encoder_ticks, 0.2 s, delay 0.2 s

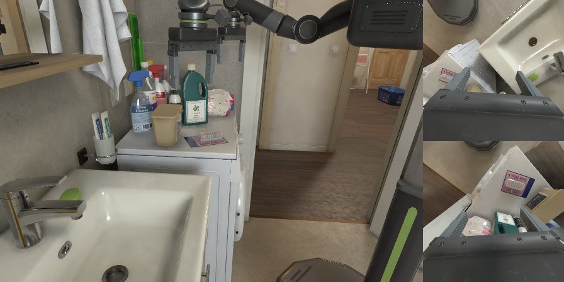R joints 64 -23 52 -4 -113 31, 594 93 1185, 0 0 -100, 0 100 0, 110. L joints -18 97 121 86 -70 29, 343 477 1181, 2 1 -100, -2 100 1, 96. Torso joints 945. Camera -176 875 1305, 68 -61 -40, -66 -75 2
2776,1790,2643,2007,764,2406,110,1847,3151,3421,3030,1248,2382,96,945

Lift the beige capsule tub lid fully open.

2777,1808,2642,2011,765,2410,110,2057,2812,3474,2747,933,2499,64,945
